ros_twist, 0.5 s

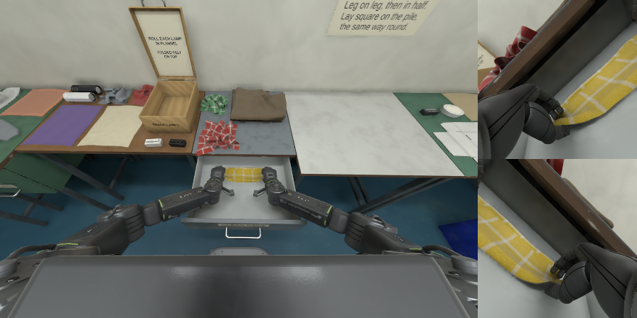R 508 -132 656, 34 1 -94, 94 3 34, 20, tips 13 23 105, 19 55 106, 3 56 105, -12 56 103, -24 58 93. L 513 83 656, 34 -2 -94, -94 7 -34, 21, tips 13 -23 105, 18 -57 106, 3 -56 106, -11 -55 103, -25 -59 93. Base. Head 0 56. Camera 124 0 1388, 56 0 -83, 0 -100 0

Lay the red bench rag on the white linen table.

right_twist: {linear: {x: -0.027, y: 0.000, z: 0.010}, angular: {x: 0.00, y: 0.04, z: 0.00}}
right_gripper: {position: 0.031}
right_thumb: {thumb_x: 0.000, thumb_y: 0.002, thumb_z: 0.000}
right_index: {index_x: -0.001, index_y: 0.002, index_z: 0.001}
right_middle: {middle_x: 0.000, middle_y: 0.000, middle_z: 0.000}
right_ring: {ring_x: 0.002, ring_y: 0.003, ring_z: -0.001}
right_little: {little_x: 0.003, little_y: 0.006, little_z: -0.002}
left_twist: {linear: {x: -0.025, y: 0.000, z: 0.011}, angular: {x: 0.00, y: 0.04, z: 0.00}}
left_gripper: {position: 0.031}
left_thumb: {thumb_x: 0.000, thumb_y: -0.002, thumb_z: 0.001}
left_index: {index_x: 0.000, index_y: 0.002, index_z: 0.001}
left_middle: {middle_x: 0.000, middle_y: 0.000, middle_z: 0.000}
left_ring: {ring_x: 0.000, ring_y: -0.003, ring_z: -0.001}
left_little: {little_x: 0.000, little_y: 0.001, little_z: 0.000}
cmd_vel: {linear: {x: 0.000, y: 0.000}, angular: {z: 0.000}}
head: {pan: 0.00, tilt: 0.00}
